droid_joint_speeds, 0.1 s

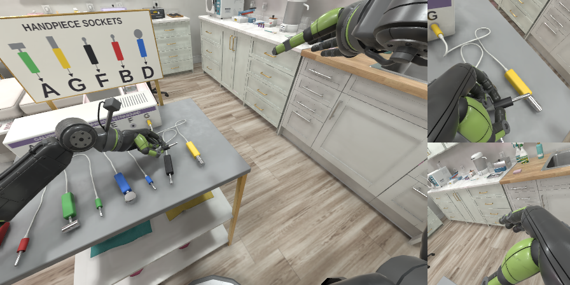R joints 130 67 -83 133 -118 98 -41, 443 -274 1216, 80 32 -50, 42 -90 8, 96, tips 15 -12 123, 21 106 124, 4 106 125, -13 107 122, -28 104 102. L joints 59 42 -53 104 81 -61 64, 492 45 919, -30 -72 -63, -95 16 27, 3, tips 18 -34 106, 18 -58 108, 7 -44 65, -10 -42 58, -22 -41 53. Torso joints 332. Base. Camera 102 -19 1305, 70 -17 -69, -23 -97 0

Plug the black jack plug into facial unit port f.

[0.00, 0.00, 0.00, -0.01, 0.00, 0.00, 0.00, 0.00, 0.000, 0.000, 0.000, 0.000, 0.000, 0.000, 0.000, 0.000, 0.000, 0.000, 0.000, 0.000, 0.000, 0.000, 0.000, 0.02, 0.09, 0.00, 0.16, -0.76, -0.25, 1.74, 1.00, 0.000, -0.013, 0.001, 0.000, 0.000, 0.000, 0.000, 0.000, 0.000, 0.000, 0.000, 0.000, -0.006, -0.009, -0.012, 0.000, 0.000, 0.000, 0.00]
